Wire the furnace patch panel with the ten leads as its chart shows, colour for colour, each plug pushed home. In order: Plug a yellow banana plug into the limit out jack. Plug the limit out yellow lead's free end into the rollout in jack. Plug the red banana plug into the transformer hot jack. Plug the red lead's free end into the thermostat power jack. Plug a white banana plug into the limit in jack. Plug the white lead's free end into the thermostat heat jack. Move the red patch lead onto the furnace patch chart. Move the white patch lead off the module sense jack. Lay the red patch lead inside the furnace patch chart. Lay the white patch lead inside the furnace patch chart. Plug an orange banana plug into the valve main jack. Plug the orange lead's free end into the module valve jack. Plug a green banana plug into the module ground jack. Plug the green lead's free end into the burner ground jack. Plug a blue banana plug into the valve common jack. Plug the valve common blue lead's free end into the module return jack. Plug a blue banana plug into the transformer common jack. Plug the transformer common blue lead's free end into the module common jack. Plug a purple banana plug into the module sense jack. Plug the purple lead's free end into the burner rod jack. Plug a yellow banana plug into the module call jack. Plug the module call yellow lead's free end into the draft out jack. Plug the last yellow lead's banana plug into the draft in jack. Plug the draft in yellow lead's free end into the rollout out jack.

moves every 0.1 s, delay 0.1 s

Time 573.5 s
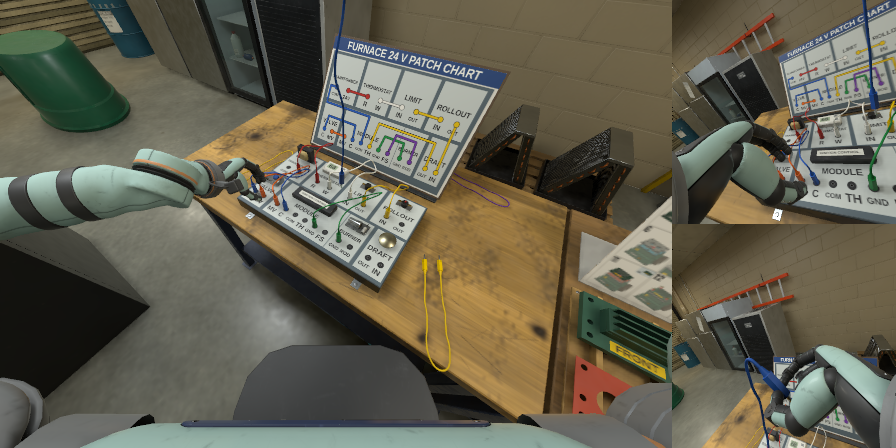C554 R516494348424547545551500586003t516526590i517547592m506537553e598513292 L457589343536592517504516401036t513485604i520436605m506436605e376546278 E500549

L510499502t500497500i500501500m500501500
L521500507t500492499i500503500m500504499
L531502512t500497500i500501500m500502500
L540503515t500501500
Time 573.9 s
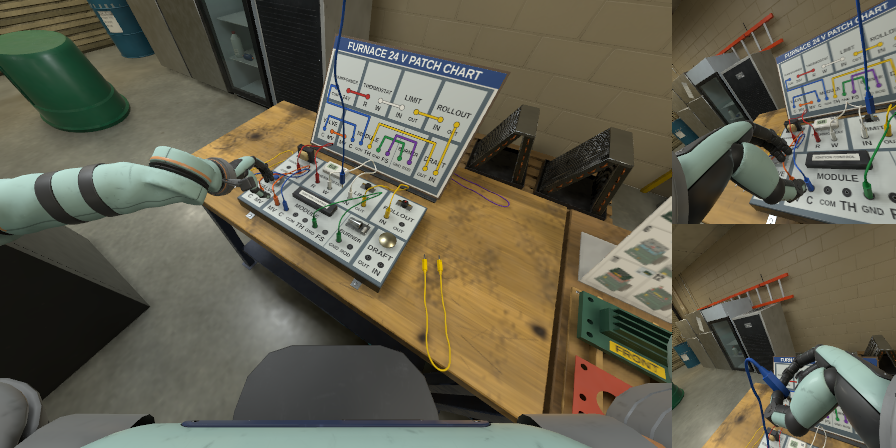C554 R516494348424547545551500586003t516526590i517547592m506537553e598513292 L463590345536592517504516401030t513481604i520438605m506438605e379549282 E500549

L543503516
L543502516
L543501516
L542502515501499500500t500499500i500502500m500502500e540507526
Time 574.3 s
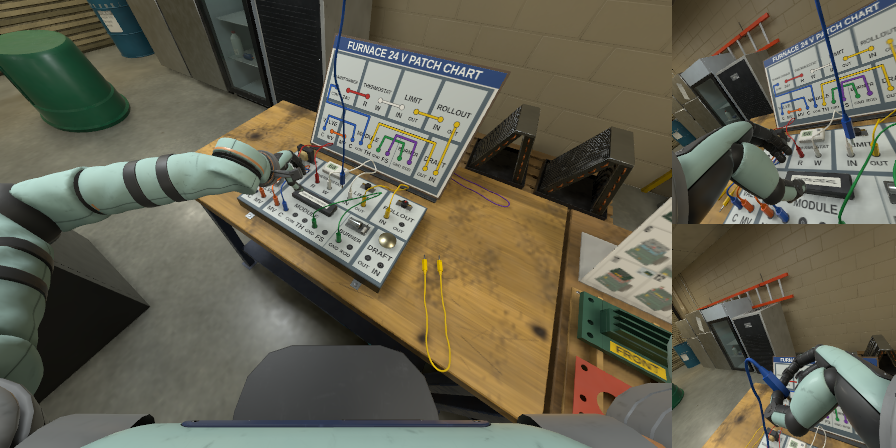C554 R516494348424547545551500586003t516526590i517547592m506537553e598513291 L482592352536592516504516401033t513483604i520437605m506438605e394556296 E500549

L538502512t500497500
L532500508t500499500
L526499504t500496500i500502500m500502500
L520499500t501490498i500505499m499505498
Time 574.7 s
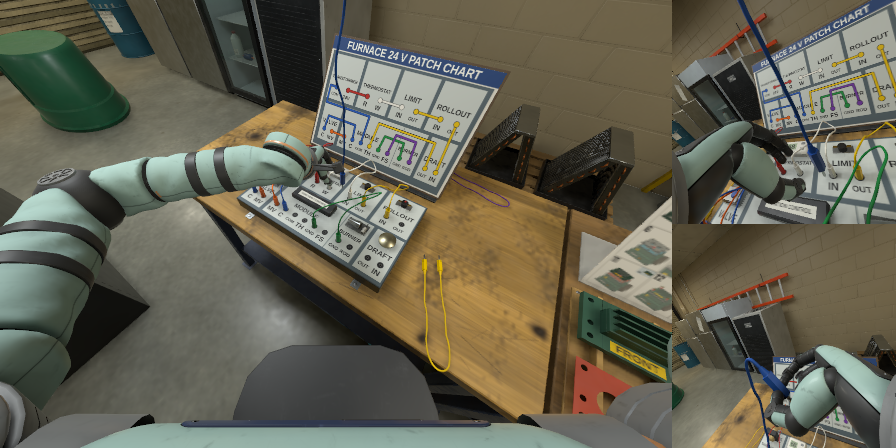C554 R516494348424547545551500586003t516526590i517547592m506537553e598513291 L498593357535592517505516401029t513482604i520439605m506440605e410558305 E500549

L515498499t500500501i500501500m499500500
L510498499t500503500i500499500m500498500
hold
L501499498
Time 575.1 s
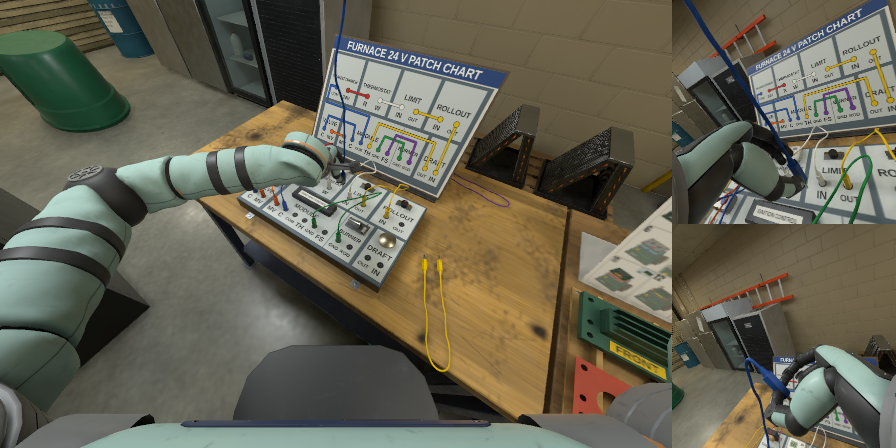C554 R516494347424547545551500586003t516526590i517547592m506537553e598513291 L504593357535592517505516401026t513480604i520441605m505441605e417559308 E500549

Lt500498500i500502500m500502500
Lt500496500i500504500m500504500
L499498499m500504500
Lt500497500i500504500m500504500
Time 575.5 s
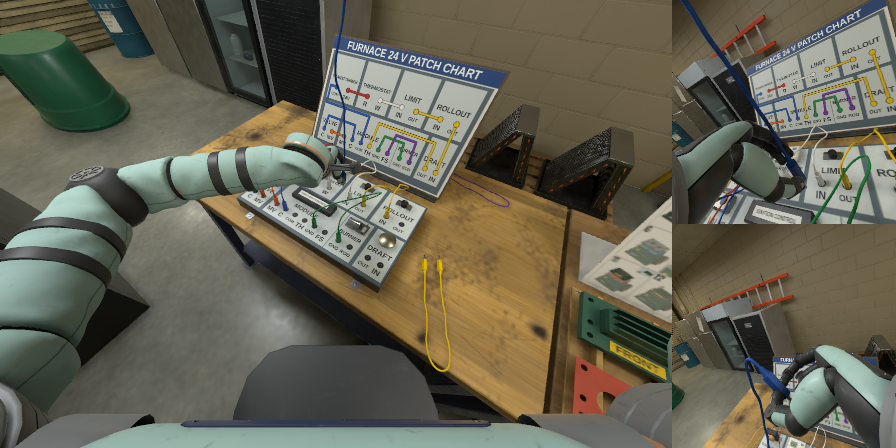C554 R516494348424547545551500586003t516526590i517547592m506537553e598513291 L504593357535592517505516401024t513479604i520443605m505442605e417559308 E500549

Lt500497500i500504500m500504500
Li500504500m500504500
Lt499497500i500504500m500505500
Lt499497500i500504500m500505500
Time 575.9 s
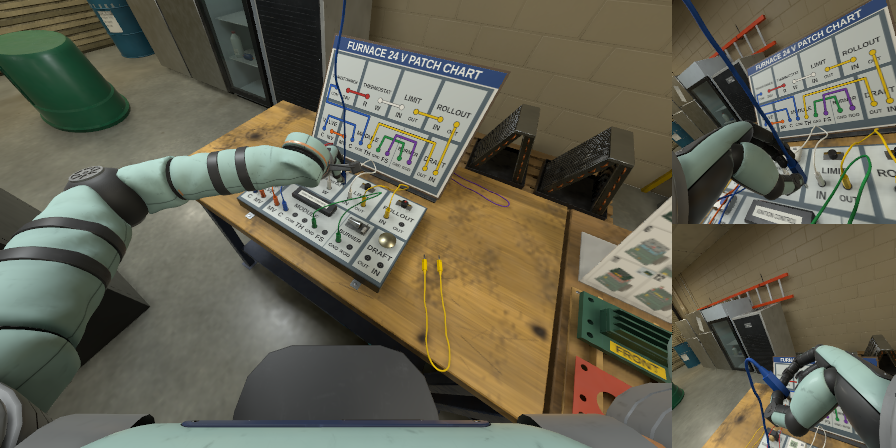C554 R516494348424547545551500586003t516526590i517547592m506537553e598513292 L504593357536592517505516401016t513476604i520447605m505447605e417559308 E500549

Lt500497500i500504500m500505500
Lt500497500i500504500m500505500
Lt500496500i500505500m500505500
Lt500501500i501500500m500505500
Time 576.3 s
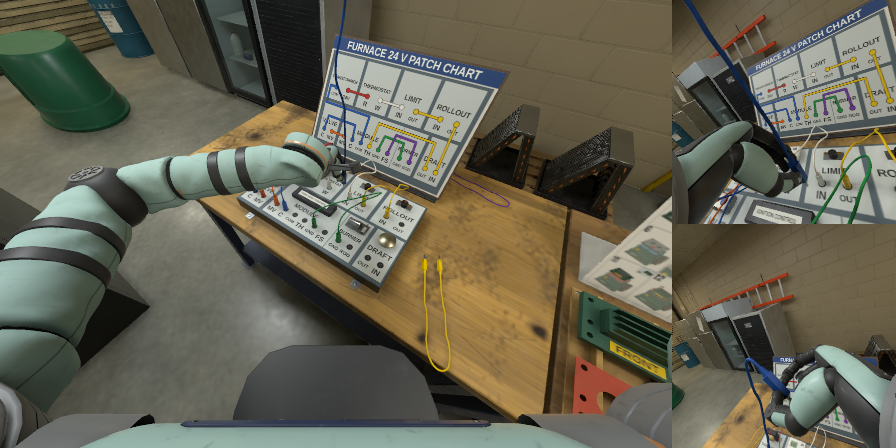C554 R516494348424547545551500586003t516526590i517547592m506537553e598513292 L504593357536592517505516401008t513473604i520451605m505453605e417559308 E500549

Lt501500500i500501500m500503500
Lt501494498i499504498m500501498
Lt501487496i498507497m499503497
Lt502483495i498509497m499505497
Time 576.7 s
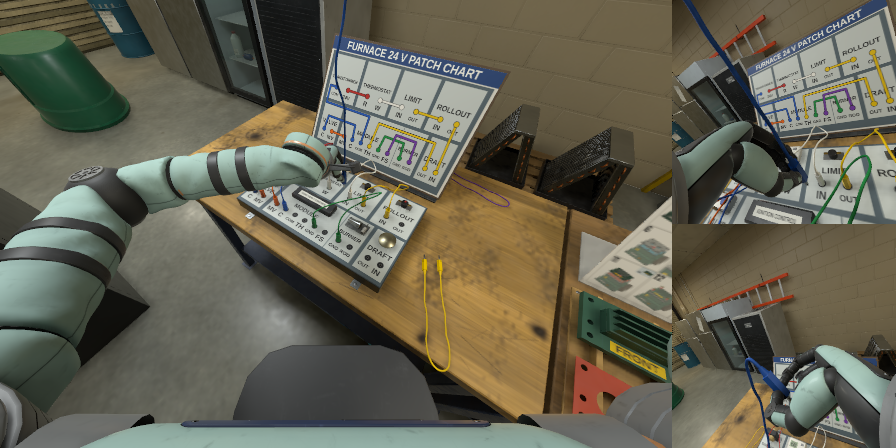C554 R516494348424547545551500586003t516526590i517547592m506537553e598513292 L504593357536592517505516401005t513472604i520452605m505457604e417559308 E500549

Lt502485495
Lt503488496i498510497
Lt503489496i497513495m500502499
hold
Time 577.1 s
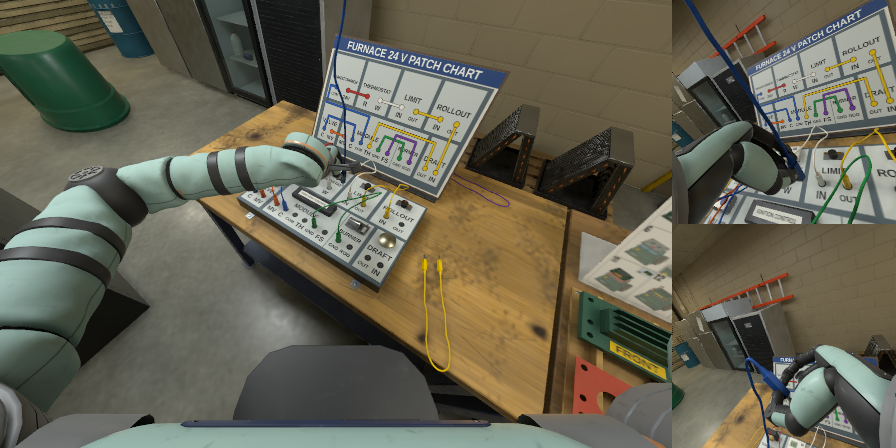C554 R516494348424547545551500586003t516526590i517547592m506537553e598513292 L504593357536592517505516401000t511468603i520451606m504460602e417559308 E500549

Lt504488496m500502499
hold
hold
hold
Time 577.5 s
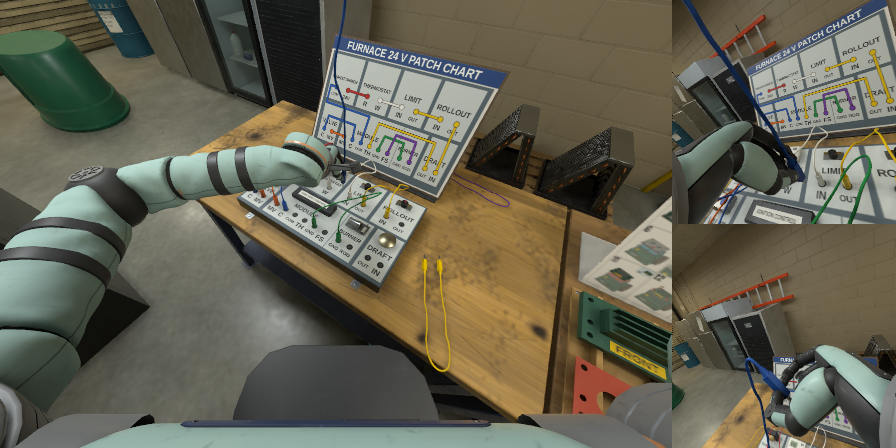C554 R516494348424547545551500586003t516526590i517547592m506537553e598513292 L504593357536592517505516401000t511469604i520451606m504461602e417559308 E500549

hold
Rt500507497
hold
B501506495
B502516487
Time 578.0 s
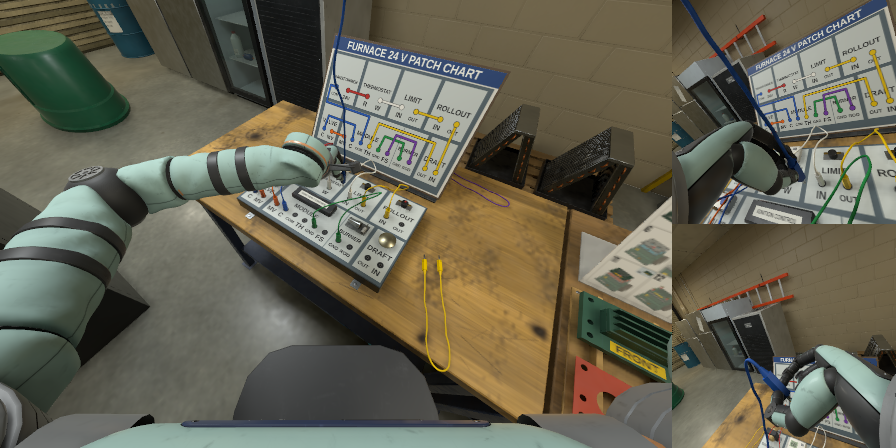C554 R516494348424547545551500586003t516526590i517547592m506537553e598513291 L504593357536592517505516401000t511469604i520451606m504461602e417559308 E500549

B503525480
B504533473
B506541466
B507548461
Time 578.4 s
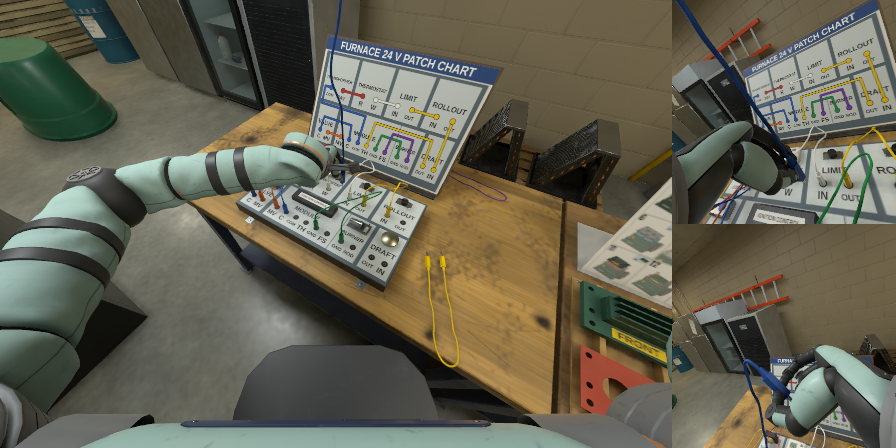C554 R515494348424547545551500586003t516526590i517547592m506537553e596513292 L503593357535592517505517401000t511469604i520451606m504461602e415559308 E500549

B508554456
B509558452
B509562449
B510565447
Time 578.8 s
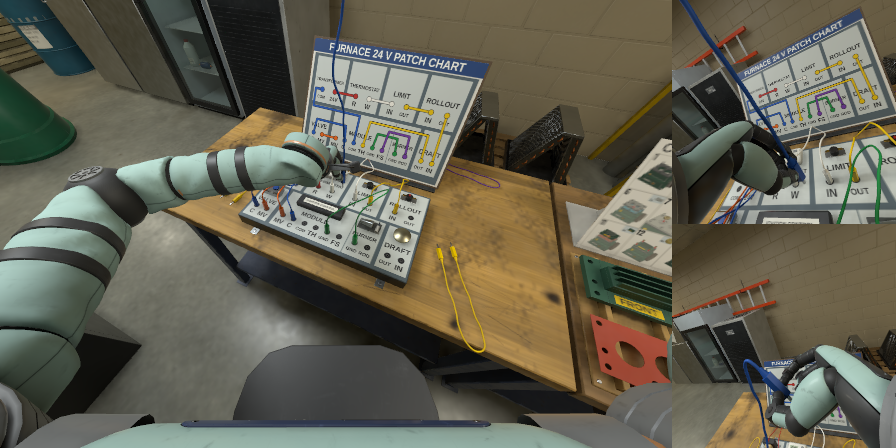C554 R516494348424547545551500586003t516526590i517547592m506537553e597513292 L504593357535592517505517401000t511469604i520451606m504461602e416559308 E500549

B511567445
Lt505488496i498513495 B510566445
L500499500 B510565447
B510563449
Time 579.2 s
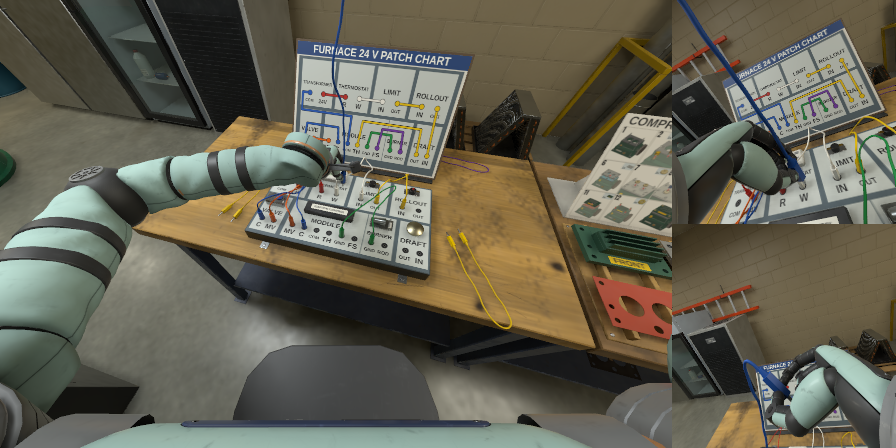C554 R516494348424547545551500586003t516526590i517547592m506537553e598513292 L504593358536592517505517401000t511469604i520451606m504461602e417559308 E500549

B509558452
B508553456
B507548461
B505541467
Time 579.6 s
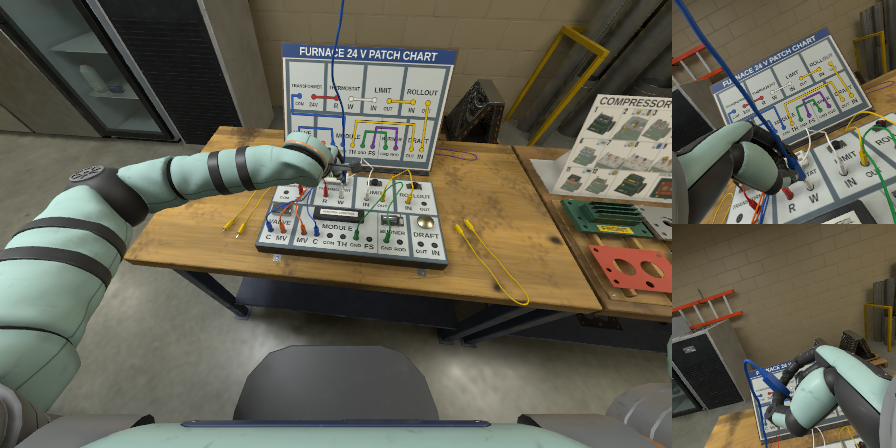C554 R516494348424547545551500586003t516526590i517547592m506537553e599513292 L505593357536592517505516401000t511469604i521452606m504461602e418559308 E500549

B504533473
Lt506487495i497513495 B503525480
B502515487
B501506495
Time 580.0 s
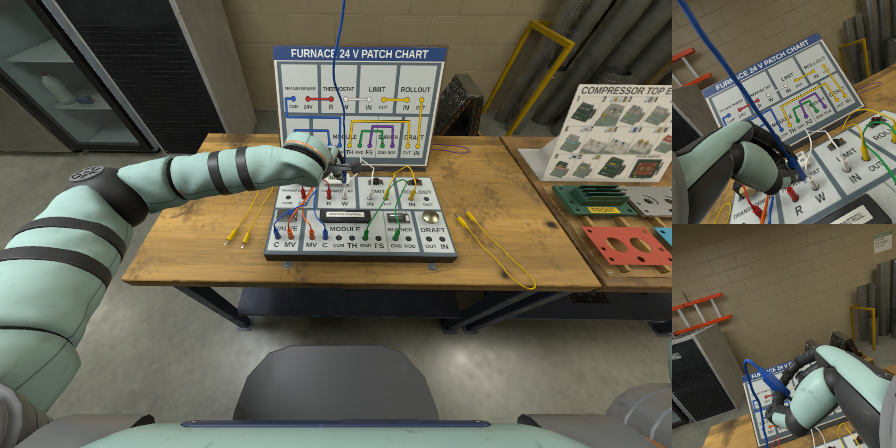C554 R516494347424547545551500586003t516526590i517547592m506537553e599513291 L505593357536592517505516401000t511469604i521452606m504461602e419559308 E500549

hold
hold
hold
hold
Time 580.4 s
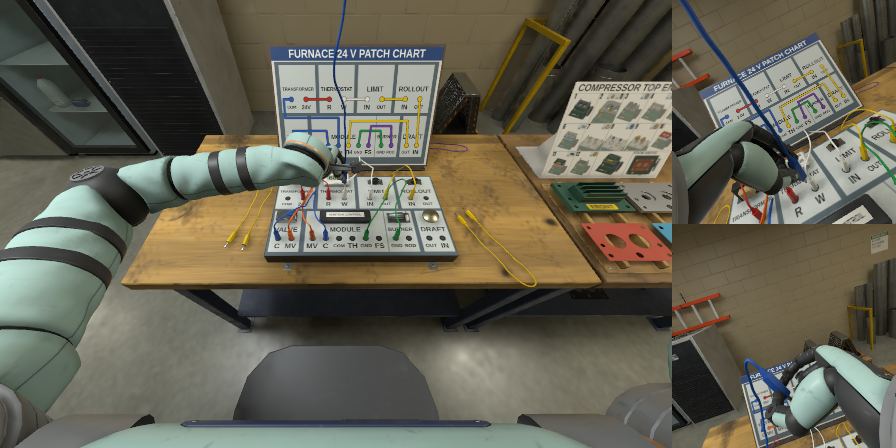C554 R516494347424547545551500586003t516526590i517547592m506537553e597513291 L504593357535592517505517401000t512469603i522452606m504461602e417559308 E500549

hold
hold
hold
Lt506488496i495514494
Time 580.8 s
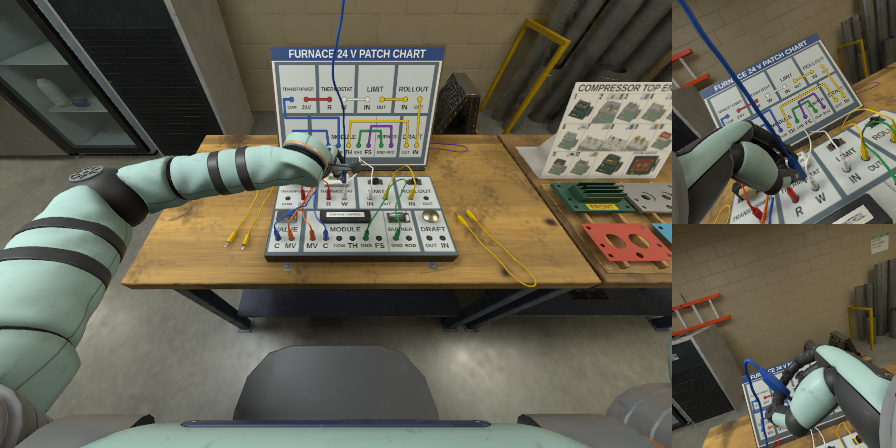C554 R516494348424547545551500586003t516526590i517547592m506537553e598513291 L504593357536592517505516401000t512469603i522452606m504461602e417559308 E500549

hold
hold
hold
Li499514495
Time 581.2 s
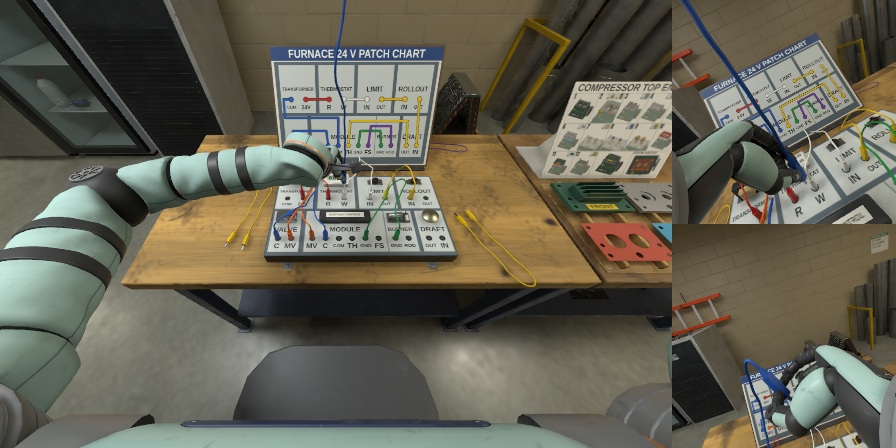C554 R516494348424547545551500586003t516526590i517547592m506537553e598513291 L504593357535592517505517401001t513470604i518451606m504462602e417559308 E500549

hold
hold
Lt503486495
hold
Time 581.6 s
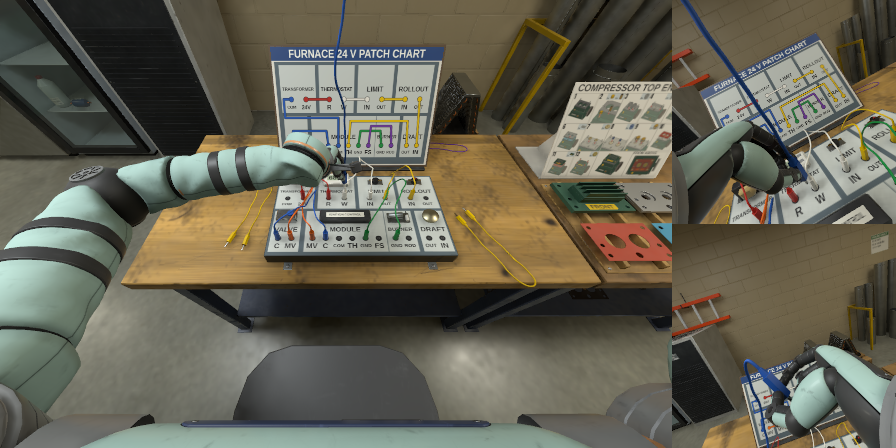C554 R516494348424547545551500586003t516526590i517547592m506537553e598513291 L504593357536592517505516401001t514470604i520452606m504462602e417559308 E500549

hold
hold
hold
hold
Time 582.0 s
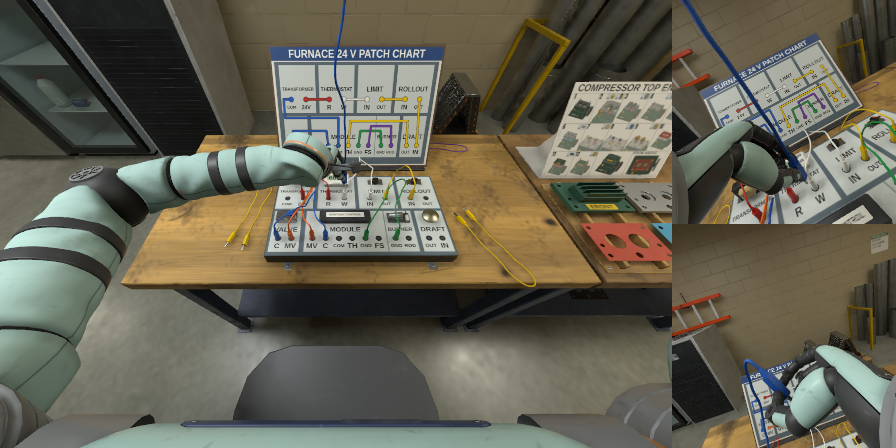C554 R516494348424547545551500586003t516526590i517547592m506537553e598513291 L504593357536592517505516401001t514470604i520452606m504462602e417559308 E500549

L499498499
R500504498 L495499500t502487495
R500511498 L490499501500500501500
R500521498 L482499503499501502500
R501531498 L474500505499501503500
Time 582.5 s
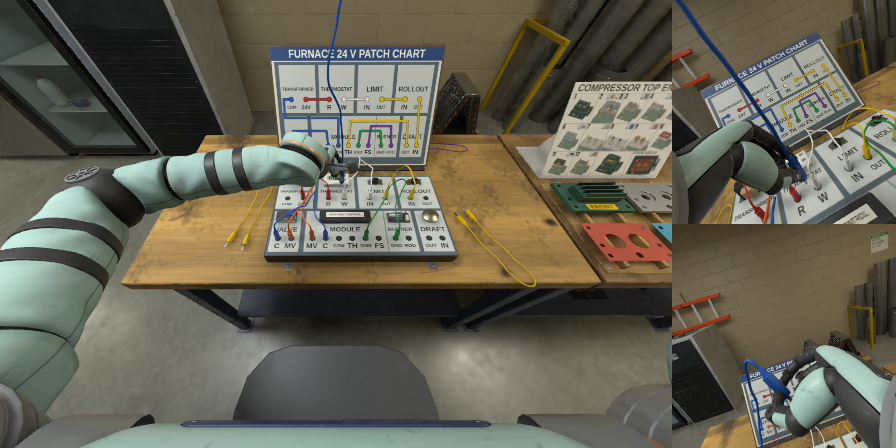C554 R516497347424547545551500586003t516526590i517547592m506537553e599514291 L502593358535592517505517401000t513470604i520452606m504462602e415559307 E500549

R501540498 L467500507499501504500
R502545498 L463500508498501504500
R502547497 L462500508498501505500
R502548497 L461500508498501505500
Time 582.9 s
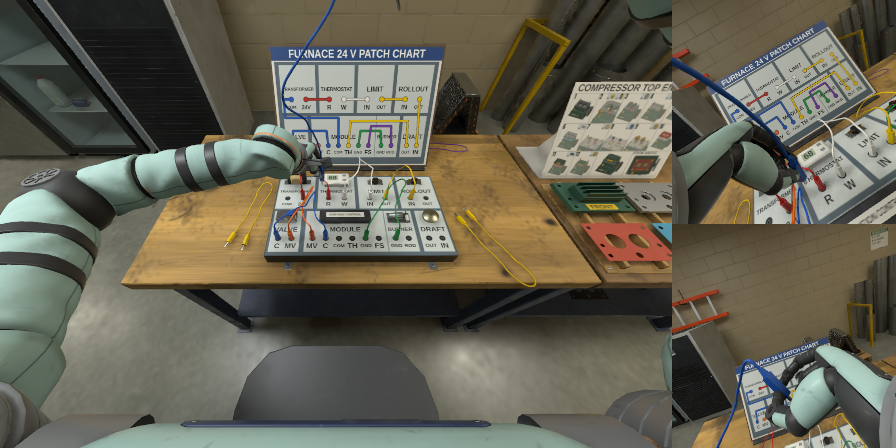C554 R517514347424547545551500586003t516526590i517547592m506537553e604523291 L488594361530594514502514401000t512470604i520452606m504462602e406557304 E500549

R502548498 L462501508498501504500
R501547497 L463503508499501504500e482492489
R502547497 L465506508499500504500
R502547498 L468509507499500503500
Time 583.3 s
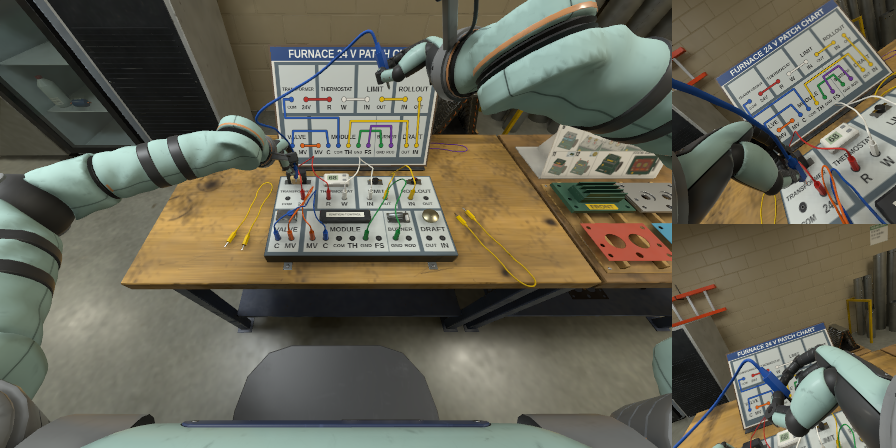C554 R518536346424547545551500586003t516526590i517547592m506537553e608536290 L471595366524596512499512401000t512470604i520452606m504462602e396553298 E500549

R502547498e502546498 L474514505499501502500
R502548497e498561496 L481519504
R503548498e496567490 L488523502
R503547498e493566484 L494523500
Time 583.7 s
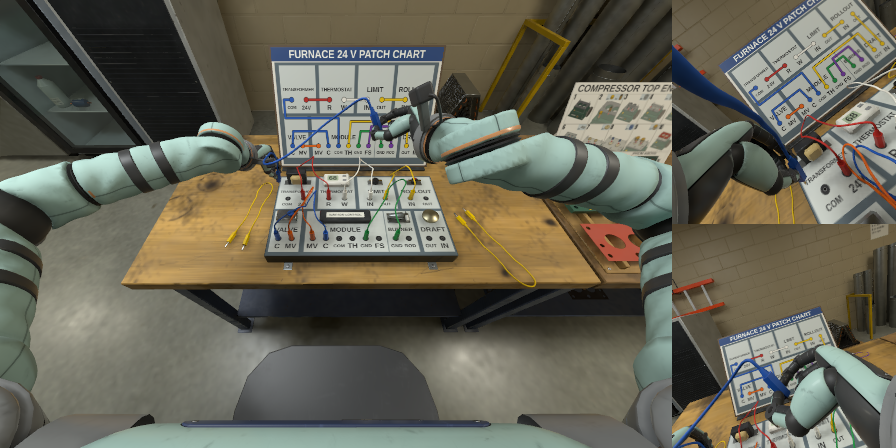C554 R519558346424547545551500586003t516526590i517547592m506537553e610556289 L460602369521597510498511401000t512470604i520452606m504462602e392555294 E500549

R502542498e492558480 L498520499
R502536498e492548479 L499518498
R501524498e493532484 L500512499
R500514498e495519490 L500506499
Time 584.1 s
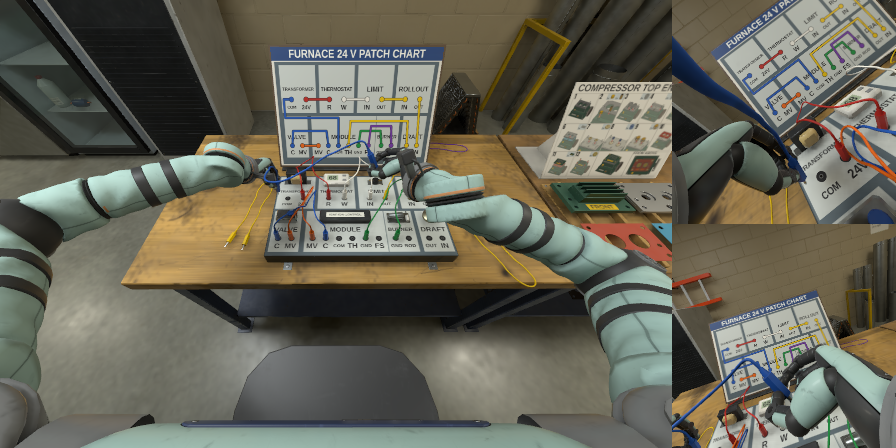C554 R520578345424547545551500586003t516526590i517547592m506537553e606581281 L458612369521597510498511401000t512470604i520452606m504462602e391560293 E500549

R500506498 L500502499
hold
hold
hold
hold
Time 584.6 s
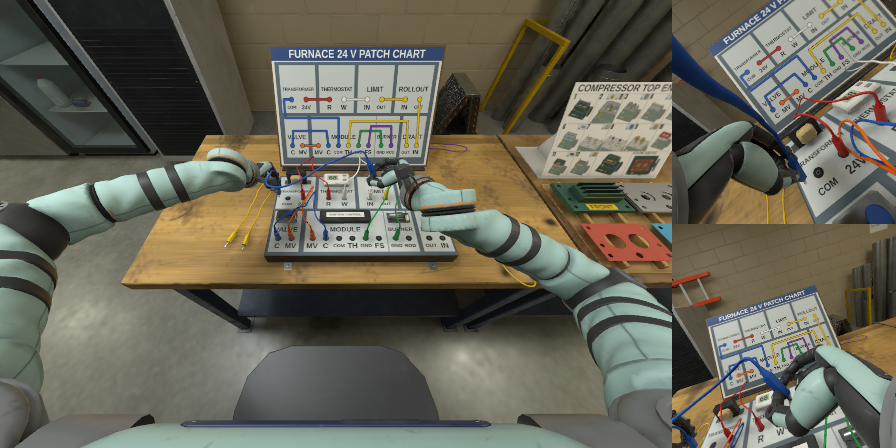C554 R520582345424547545551500586003t516526590i517547592m506537553e605586278 L458614369521597510498511401000t512470604i520452606m504462602e392562293 E500549

hold
R499498499 L501498499
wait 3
L503499500499500496500
L506500501499500492500
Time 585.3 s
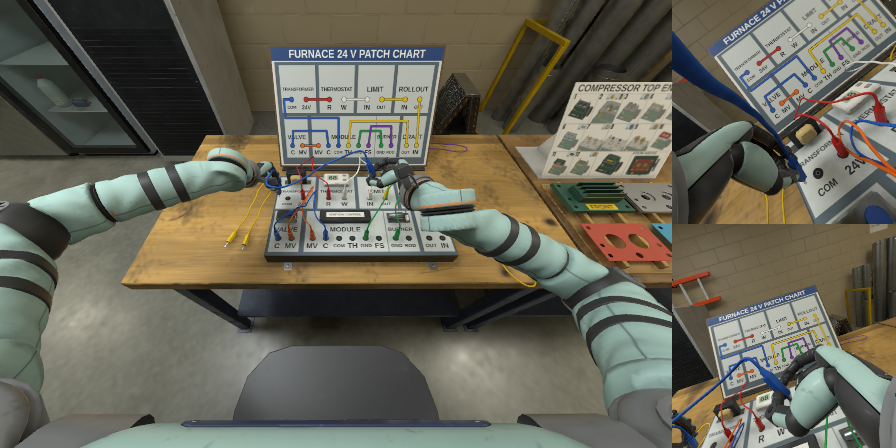C554 R520582345424547545551500586003t516526590i517547592m506537553e605586278 L458614369521597510498511401000t512470604i520452606m504462602e392562293 E500549

L507501502499501490500
L506502503499501491500t504488496i497514494
L504504503499500494500
L502505503
